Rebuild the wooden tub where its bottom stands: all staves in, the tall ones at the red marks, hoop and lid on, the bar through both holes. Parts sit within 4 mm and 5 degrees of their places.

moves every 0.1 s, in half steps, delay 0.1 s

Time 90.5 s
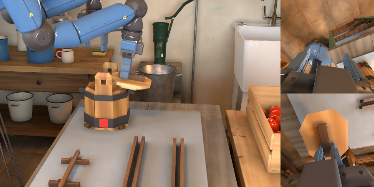C519 R487599590484599502491500400021e426556554 L454595677500600500576500435094e381553648

hold
hold
hold
R496500499500500492500
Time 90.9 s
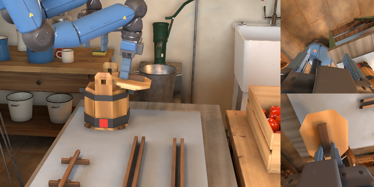C519 R487599591484599502491500400021e426556554 L454595678500600500576500435094e381553648

R491500498499500482500
R489500499498500478500
R487500499498500480500
R477502500499500488500
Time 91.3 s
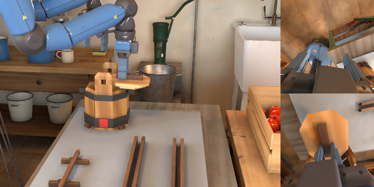C519 R486599590497600501491500400021e420558552 L454596678500600500576500435094e381553648

R465502502
R457500504
R454500505
R452500506
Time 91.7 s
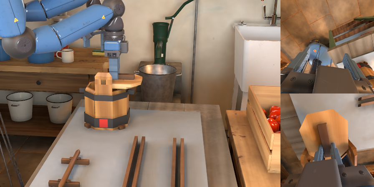C519 R478600591501600500491500400021e413560549 L454596678500600500576500435094e381553648

R451502504
R459502503
R470500502
R482502501
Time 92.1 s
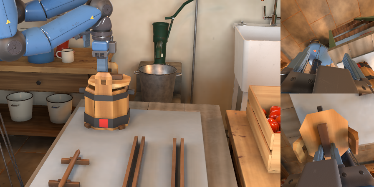C519 R468600592501600500491500400021e406561546 L454595677500600500576500435094e381553648

R492506500
R496512501
R498514501
R500512500
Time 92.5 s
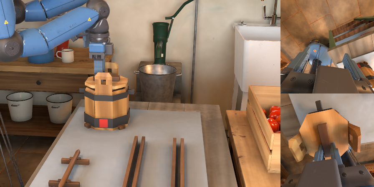C519 R466602592500600500491500400021e404561545 L454595678500600500576500435094e381553648

R500508500
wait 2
R500500500
hold
R500502500500500500527
hold
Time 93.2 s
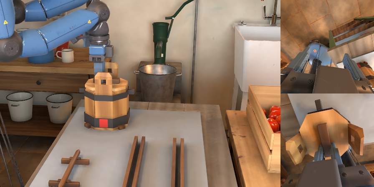C519 R466604592500600500491500400021e404561545 L454595677500600500576500434094e381553648

hold
hold
hold
hold
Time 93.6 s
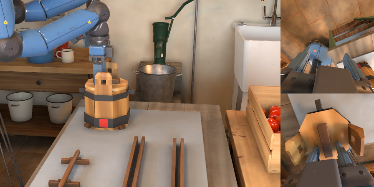C519 R466604592500600500491500400048e404562545 L454595678500600500576500435094e381553648

R498498499
R488498501500498500500
R474496503500496500500
R462494505500496500500
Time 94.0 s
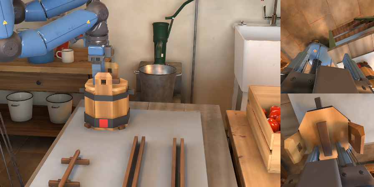C519 R465604593500600500492500400048e404562544 L454595678500600500576500435094e381553648

R451494504500496500500
R446492499
R447492490500500500488
R458494470500506500500
